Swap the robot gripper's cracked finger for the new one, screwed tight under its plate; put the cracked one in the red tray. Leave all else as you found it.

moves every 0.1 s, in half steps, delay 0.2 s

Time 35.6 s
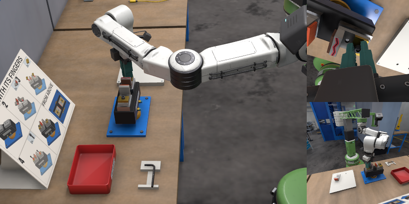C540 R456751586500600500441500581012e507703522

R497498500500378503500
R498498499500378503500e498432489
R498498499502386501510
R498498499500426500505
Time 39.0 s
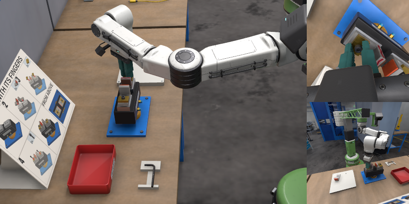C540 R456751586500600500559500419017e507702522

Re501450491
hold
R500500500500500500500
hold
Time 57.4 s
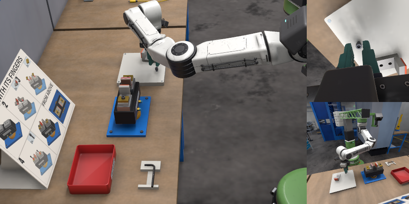C540 R478770632500600500408500539019e506715554

R452434406500480500500
R450442402498480499500
R448446401498480499500
R450454402500480500500e505470439
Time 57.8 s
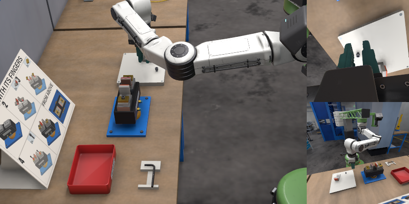C540 R469754614500600500404500526019e504708540

R454462407499480502500
R462482426500484500500
R475500450500490500500
R489516475
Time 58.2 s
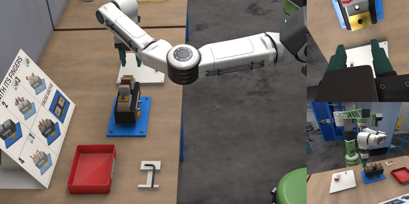C540 R459745593500600500401500512046e506702527

R497520493
R500514500
hold
hold
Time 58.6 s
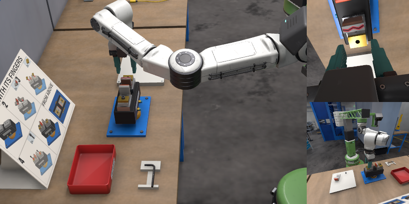C540 R456747586500600500400500507046e506703523

hold
R500514500
R502528501
R502532501
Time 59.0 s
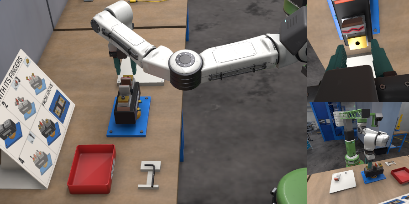C540 R456747586500600500400500507046e507704523

R502524501
R500514500
hold
hold
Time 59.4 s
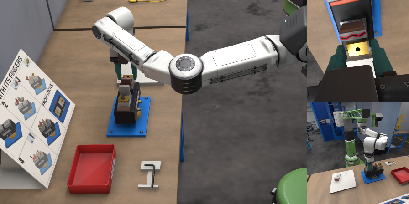C540 R456753586500600500400500507046e507707522

R501500498500500500460
R501500498500500500460
R502498501500500500460
hold
R500498500500500500460
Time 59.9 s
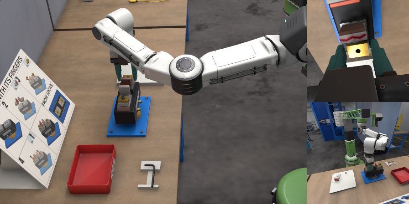C540 R456754586500600500400500507046e507708522

R500500500500500500490
R500500500500500500490
R500500500500500500490
hold
hold
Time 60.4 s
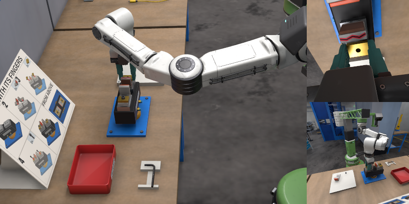C540 R456754586500600500400500507036e507708522

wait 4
R500492500
R502484504500504500500e498486503
R508478520500516500500e494480515
R514478542500530500500e493482527
R523486574500552500500e490486547
R531494597500572500500
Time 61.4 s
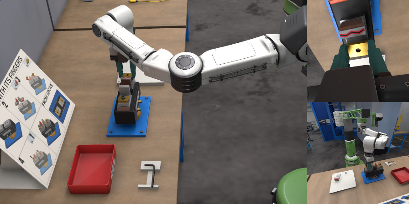C540 R456751588500600500401500512036e507706523

R537506613500582500500
R537510616500586500500
R537516616500586500500
R537520616502586501500e502494596
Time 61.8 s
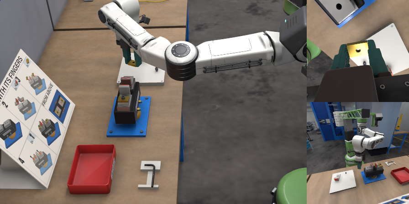C540 R462750607500600500418500557036e504704537

R537526616502586501500
R537528613502584501500
R535536609502582501500
R534544603502578501500
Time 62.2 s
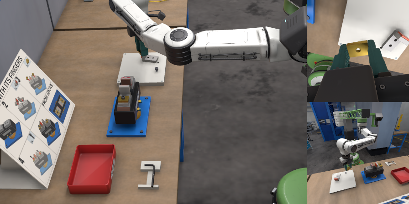C540 R469754631500600500467500595036e505703557

R527552582499562502500
R517554555499542502500
R507540527502522501500
R503522510
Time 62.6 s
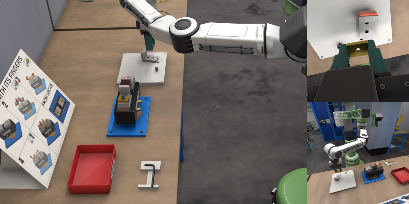C540 R476764653500600500521500598036e510707578

R500506500
hold
hold
R500512500
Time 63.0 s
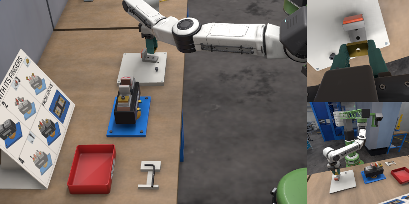C540 R477770656500600500531500595036e512710581

R500526500
R502534501500498500500
R502530501
R500526500e502506504
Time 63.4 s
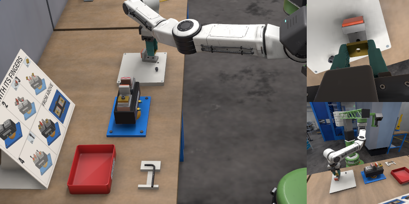C540 R477773656500600500530500595036e512711581

R500520500500500500510
R500512500500500500507
hold
R500500500
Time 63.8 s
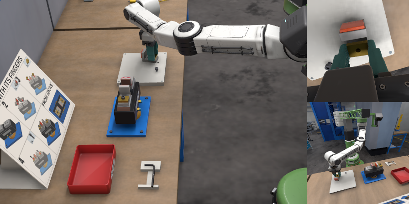C540 R477779656500600500530500595036e513713582

hold
hold
hold
hold
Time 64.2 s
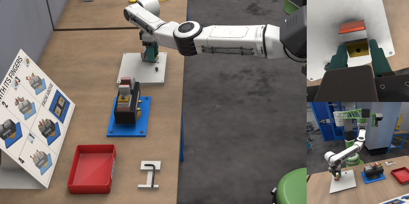C540 R477779656500600500530500595043e513714582

R500488500
R500472497500502500500
R494450478500512500500
R486436455500524500500
R475430425500540500500
R470434405498552499503
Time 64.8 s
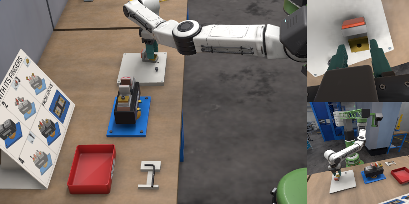C540 R476773655500600500533500594043e511711580

R465440391498558499500e473468397
R465446388498560499500e481470397
R464450385500562500500e485476401
R466456384500562500500e491476403
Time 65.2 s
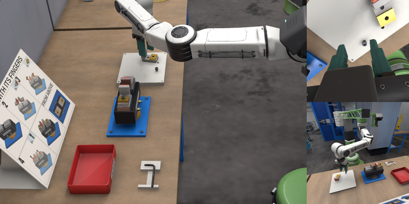C540 R471760636500600500563500577043e505705561

R464460383498564499500
R464462383498564499500
R464468385498562499500
R465476391500560500500
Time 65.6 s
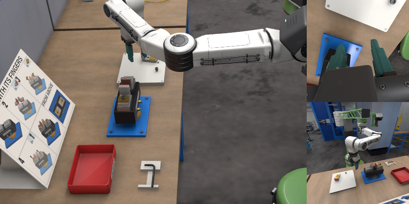C540 R463750611499600500591500541046e504700540

R473492414500548500500
R482508440500532500500e509498457
R491522469498518499500
R497526488
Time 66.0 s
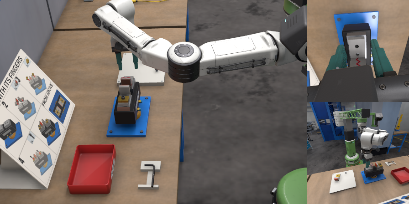C540 R457745589500600500600500500046e506699524

R500518500500500500500
hold
hold
hold
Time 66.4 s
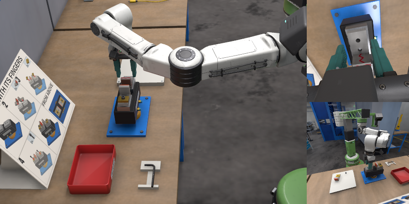C540 R456750585500600500600500492046e507700521

R502514501
R502528501
R501532498
R501526498
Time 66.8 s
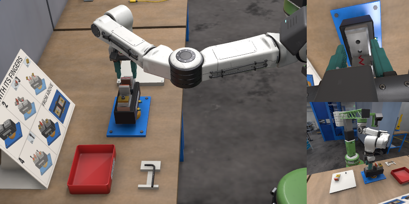C540 R456752585500600500600500493046e507701521

R500516500500502500500
hold
R500498500
R500498500500500500460
